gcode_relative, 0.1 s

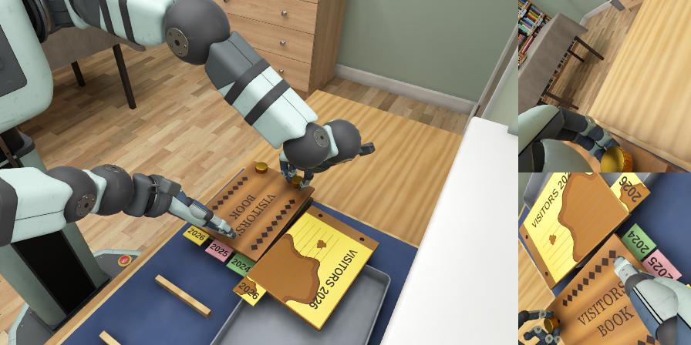R 432 180 145, 21 98 -3, 32 -10 -94, 25, tips 46 87 62, 22 121 81, 4 129 86, -14 119 85. L 492 338 71, -1 0 -100, 92 -39 -1, 18, tips 12 -24 104, 20 -56 105, 5 -54 105, -9 -36 47. Base. Camera 717 -154 595, -40 61 -68, 84 55 1

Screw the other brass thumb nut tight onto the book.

T1 G91 G1 X0.0 Y0.0 Z0.0 A0.0 B0.0 C0.0 S27.1
T1 M100 (middle) 0.0 1.7 -2.6
T2 G91 G1 X0.0 Y0.0 Z0.0 A0.0 B0.0 C0.0 S3.4
